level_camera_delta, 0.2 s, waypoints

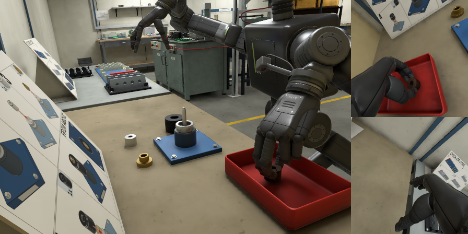R -90 82 951, 0 100 0, -98 0 -17, 96, tips 15 -12 123, 21 106 124, 4 106 125, -13 107 122, -28 104 102. L 165 263 418, 0 100 0, 77 0 64, 21, tips 15 -28 124, 23 -65 125, 6 -63 125, -10 -43 56, -22 -42 51. Camera 295, -2 34 94, 100 7 0

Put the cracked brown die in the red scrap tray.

R500500500500500500500 L500502500500500500485t502481494i499510497m499509497r500500500l500500500
